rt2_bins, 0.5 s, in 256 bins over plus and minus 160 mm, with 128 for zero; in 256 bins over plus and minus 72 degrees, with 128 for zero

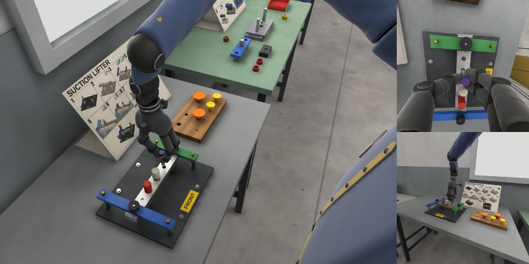R 658 42 135, -9 -1 -100, -97 -23 9, 5, tips 0 -14 176, 15 13 177, -15 13 178. Base. Camera 180 466 856, 43 -56 -71, -79 -61 0

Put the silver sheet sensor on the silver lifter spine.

0 128 128 127 128 128 128 255 128 128 128 128 128 128 128 128 128 128 128 128
